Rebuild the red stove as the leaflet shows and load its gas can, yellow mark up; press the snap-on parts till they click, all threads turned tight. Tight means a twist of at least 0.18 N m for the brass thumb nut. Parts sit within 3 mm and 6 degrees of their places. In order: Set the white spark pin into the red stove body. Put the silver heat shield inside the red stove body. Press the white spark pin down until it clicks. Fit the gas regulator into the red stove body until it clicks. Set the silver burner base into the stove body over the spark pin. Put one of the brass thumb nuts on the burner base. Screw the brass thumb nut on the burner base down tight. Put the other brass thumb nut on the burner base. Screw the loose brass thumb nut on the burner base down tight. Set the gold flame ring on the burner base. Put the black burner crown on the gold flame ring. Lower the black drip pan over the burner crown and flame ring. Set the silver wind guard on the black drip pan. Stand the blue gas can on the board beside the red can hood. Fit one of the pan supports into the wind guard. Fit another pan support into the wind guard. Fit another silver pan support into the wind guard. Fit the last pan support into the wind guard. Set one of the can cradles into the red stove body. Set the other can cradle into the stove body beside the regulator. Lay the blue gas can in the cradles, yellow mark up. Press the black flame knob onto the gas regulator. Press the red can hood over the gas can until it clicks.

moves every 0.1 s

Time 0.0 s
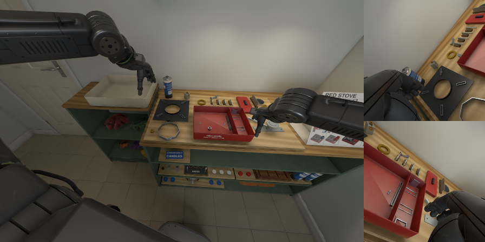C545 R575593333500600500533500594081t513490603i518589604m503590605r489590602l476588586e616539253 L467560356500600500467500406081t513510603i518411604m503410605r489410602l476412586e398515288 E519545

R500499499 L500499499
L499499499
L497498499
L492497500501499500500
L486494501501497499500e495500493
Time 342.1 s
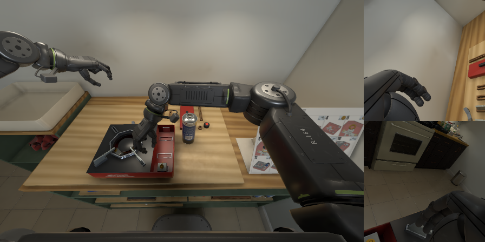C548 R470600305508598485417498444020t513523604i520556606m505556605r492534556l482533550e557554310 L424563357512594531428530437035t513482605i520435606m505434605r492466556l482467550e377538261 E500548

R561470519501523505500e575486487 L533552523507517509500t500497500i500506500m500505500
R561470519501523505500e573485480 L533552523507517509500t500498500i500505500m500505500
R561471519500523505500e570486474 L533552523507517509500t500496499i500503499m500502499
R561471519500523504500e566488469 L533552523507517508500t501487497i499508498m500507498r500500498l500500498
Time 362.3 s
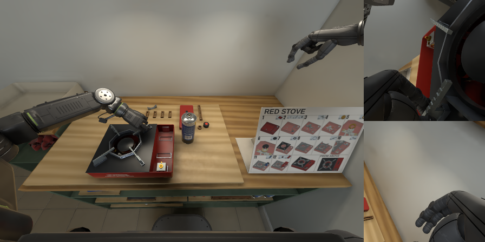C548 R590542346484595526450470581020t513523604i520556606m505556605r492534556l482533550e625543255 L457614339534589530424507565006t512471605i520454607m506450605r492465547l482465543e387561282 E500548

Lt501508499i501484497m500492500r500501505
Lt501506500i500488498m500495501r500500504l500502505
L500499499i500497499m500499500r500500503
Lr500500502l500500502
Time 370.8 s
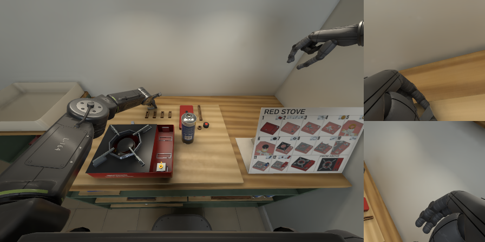C548 R590542346484595526450470581020t513523604i520556606m505556605r492534556l482533550e625544254 L456635403528595513542500409008t513475604i513445605m505464562r492466556l482467550e432566308 E500548

hold
Lt500497500i500504500
Lt499500500i500501500
Lt500495499i500505499m500500499r500500499l500500499
Lt500491497i501509497m500500497r500500497l500500498
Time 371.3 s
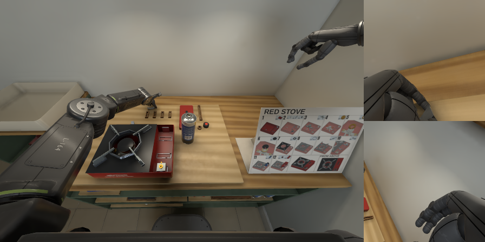C548 R590542346484595526450470581020t513523604i520556606m505556605r492534556l482533550e625544254 L456635403528595513542500409005t513473604i513448605m505464562r492466555l482467550e432566308 E500548

Lt501489496i502511496l501500498
Lm500500497l501500498
Lt501488497i502511497m500500497r500500498l501499498
Lr500500498
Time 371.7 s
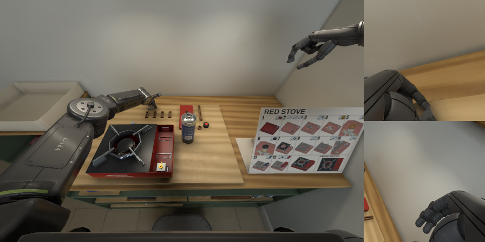C548 R590542346484595526450470581020t513523604i520556606m505556605r492534556l482533550e625544254 L456635403528595513542500409004t513472604i514449605m506463558r492466552l483466547e432566308 E500548

Lm500500497r500500498l500500498
hold
Li501511496m500500497r500500498l500500498
L499498498
L499490498
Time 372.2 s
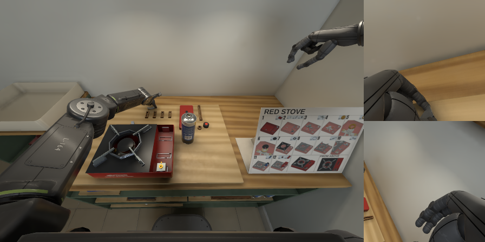C548 R590542346484595526450470581020t513523604i520556606m505556605r492534556l482533550e625544254 L456635403528595513542500409004t513472604i513449605m506463555r492466550l482466545e432566308 E500548

L499481498t502489496m500499498r500499498l500500498e496485501
L499472498
L500467497500501500500
L500457496500503500500
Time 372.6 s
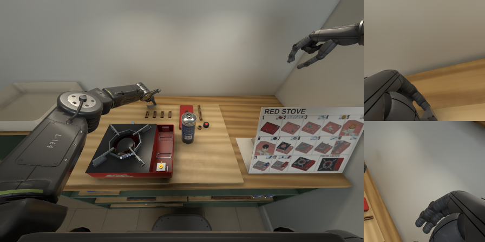C548 R590542346484595526450470581020t513523604i520556606m505556605r492534556l482533550e625543254 L456627403528595513542500409004t513472604i513449605m506462553r492465548l482466543e429559308 E500548

L501447495500505501500r499499499l500499500
L503440492499506501500
L509440487499507501500e487463494
L520453476499507501500
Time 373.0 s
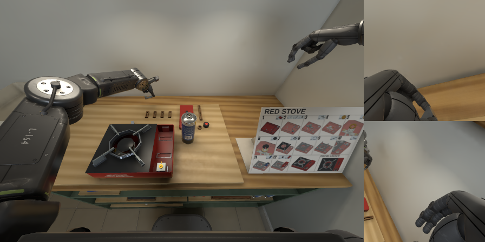C548 R590542346484595526450470581020t513523604i520556606m505556605r492534556l482533550e625543254 L457609401527596511536500407004t513472604i513449605m506462553r491465547l482465543e423548307 E500548

L531469464499508501500
L536485453499508502500
L535494446499507502500
L530499441499507501500e485478488
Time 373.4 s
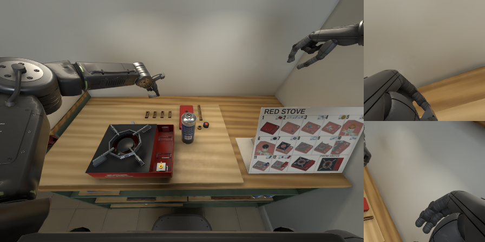C548 R590542346484595526450470581020t513523604i520556606m505556605r492534556l482533550e625544254 L468601387526596508528501404004t513472604i513449605m506462553r491465547l482465543e418537303 E500548

L524500437499507501500e484480487
L520500435499507501500e484483487
L518501434499507501500e483488487
L518501434499507501500e486490489
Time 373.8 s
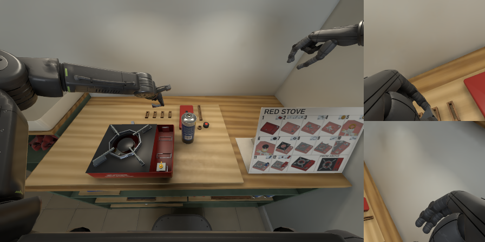C548 R590542346484595526450470581020t513523604i520556606m505556605r492534556l482533550e625544254 L475601369525597507521501402004t513472604i513449605m506462553r491465547l482465543e412531298 E500548

L518502435499507501500e490492491
L517508437499507501500e494496495
L516518442498507501500e497504500
L512534456498508501500e502516507
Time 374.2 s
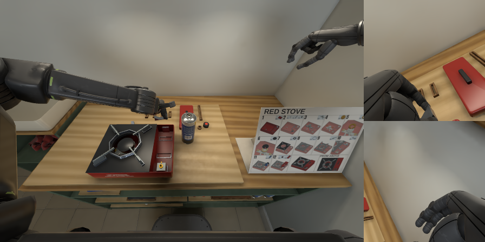C548 R590542346484595526450470581020t513523604i520556606m505556605r492534556l482533550e625544255 L482603345524597504513501401004t513472604i513449605m506462553r491465547l482465543e409529296 E500548

L507549472499508501500e504528512
L503553485499506501500e503537513
L501549492500504501500e500543511
L500541496
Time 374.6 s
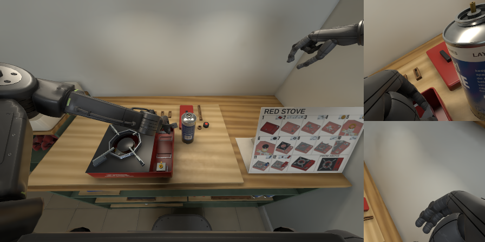C548 R590542346484595526450470581020t513523604i520556606m505556605r492534556l482533550e625543255 L484619338523597501505500400004t513472604i513449605m506462553r491465547l482465543e410540300 E500548

L500533498500501500500
L499521498
hold
hold
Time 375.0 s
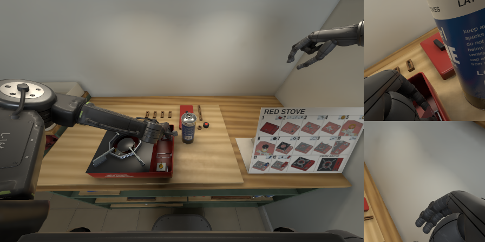C548 R590542346484595526450470581020t513523604i520556606m505556605r492534556l482533550e625544254 L484629337523597501504500400004t513472604i513449605m506462553r491465547l482465543e411548302 E500548

L499500499t500489496r500499499l500499499
hold
hold
hold
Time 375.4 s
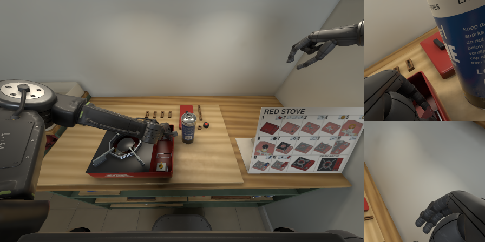C548 R590542346484595526450470581020t513523604i520556606m505556605r492534556l482533550e625544254 L484629337523597501504500400004t513472604i513449605m506462553r491464547l481464542e411548302 E500548

L499499499501502499500
L499499499502503498500
L499502499502503498500
L499506499
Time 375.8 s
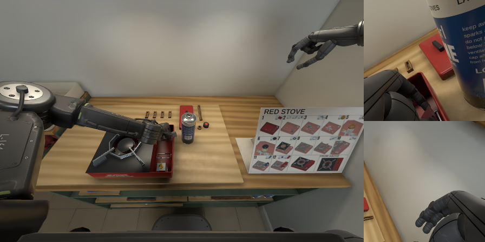C548 R590542346484595526450470581020t513523604i520556606m505556605r492534556l482533550e625544254 L484629337524597502502501400004t513472604i513449605m506462553r491464547l481464542e409549301 E500548

L499509499
L499509499
L499506499
hold
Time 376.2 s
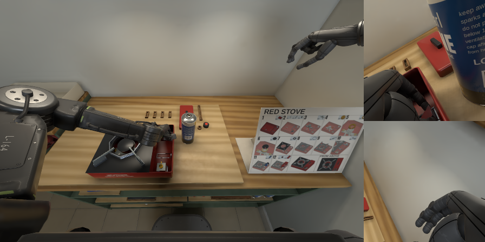C548 R590542346484595526450470581020t513523604i520556606m505556605r492534556l482533550e625544254 L484632337524597502501502400004t513472604i513449605m506462553r491464547l481464542e409551301 E500548

hold
L499500499
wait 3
Lt501492498i501508497
Lt500497499i500503499
Lt500501500i500499500
Lt500501500i500499500
Lt500502500i500498500
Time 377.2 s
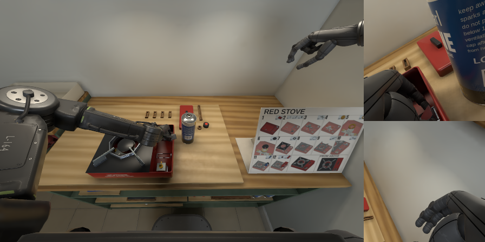C548 R590542346484595526450470581020t513523604i520556606m505556605r492534556l482533550e625544254 L484632338524597502501502400007t512474604i513447605m506462553r491464547l481464542e409552301 E500548

Lt500502500i500498500
Lt500504500i500496500
Lm500501502r500500501l500500501
Lt500503500m500501505r500501503l501502504
Lm500502506r500503504l501503504
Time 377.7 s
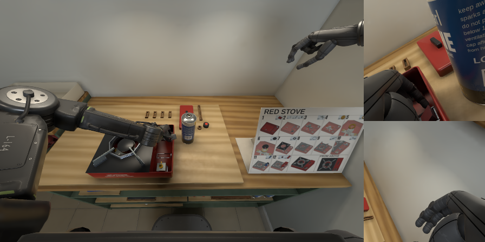C548 R590542346484595526450470581020t513523604i520556606m505556605r492534556l482533550e625544254 L484632338524597502501502400012t512477604i513443605m506463554r491464547l481464543e410552301 E500548

Lt500502500i500499500m500501506r500501504l500501503
Lm500500502l501502503
Lm500500502r500500502
Lm500500502l501501502
Lr500500502
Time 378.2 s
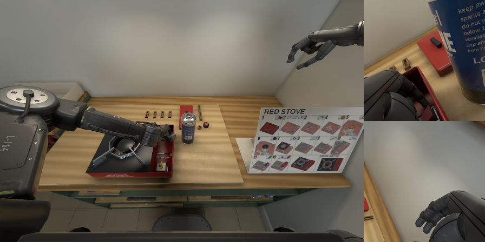C548 R590542346484595526450470581020t513523604i520556606m505556605r492534556l482533550e625544254 L484632338524597502501502400014t512479604i513442605m506464561r492466552l482468548e410552301 E500548

Lr500500502l500500501
Lm500499501l500500501
L499495499r500500502
L499487499
L499478499r500500501l500499501e499482498
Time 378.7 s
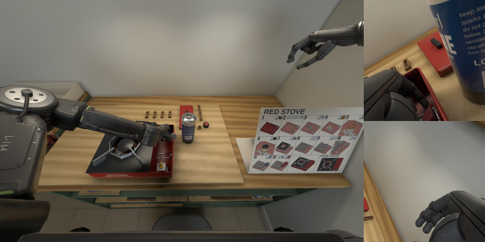C548 R590542346484595526450470581020t513523604i520556606m505556605r492534556l482533550e625544254 L484631337525597502501502400014t512480604i513442605m506464562r492466555l482468549e409551301 E500548

L499473499
L500472499
L499472499
L499468499
